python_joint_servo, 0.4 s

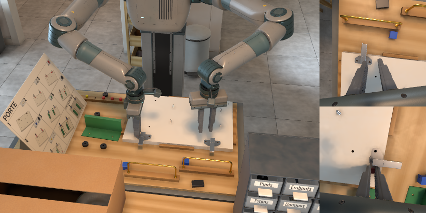R joints 90 13 -108 86 -90 72 -17, 626 -12 857, 1 -1 -100, 100 0 1, 11. L joints 97 40 -107 92 -86 77 -114, 655 261 932, 1 0 -100, 26 -97 0, 27. Torso joints 718. Base. Camera 1726 241 1935, -76 -11 -65, -14 99 -1
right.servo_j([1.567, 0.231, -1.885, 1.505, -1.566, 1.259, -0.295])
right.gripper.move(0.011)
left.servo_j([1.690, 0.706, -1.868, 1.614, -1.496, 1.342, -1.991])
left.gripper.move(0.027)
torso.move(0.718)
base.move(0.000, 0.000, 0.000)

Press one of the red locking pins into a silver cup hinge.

right.servo_j([1.551, 0.227, -1.891, 1.489, -1.574, 1.249, -0.303])
right.gripper.move(0.000)
left.servo_j([1.689, 0.705, -1.868, 1.610, -1.495, 1.343, -1.994])
